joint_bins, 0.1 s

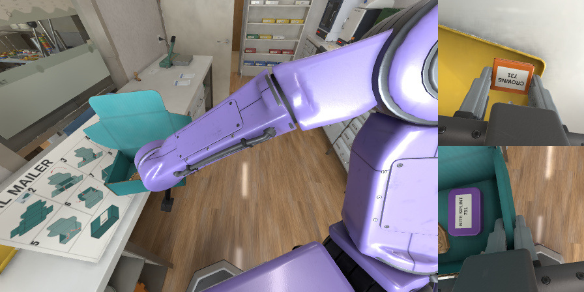R joints 156 3 55 119 -53 -64 123, 432 1 202, 56 -10 -82, -18 -98 0, 13. L joints 116 91 60 74 -42 -112 -81, 401 619 68, -4 -20 -98, -98 18 0, 49. Torso joints 782. Base. Camera 126 -25 598, 65 -22 -73, -32 -95 0

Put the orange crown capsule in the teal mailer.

128 128 128 128 128 128 128 1 128 128 128 128 128 128 128 124 128 128 128 128
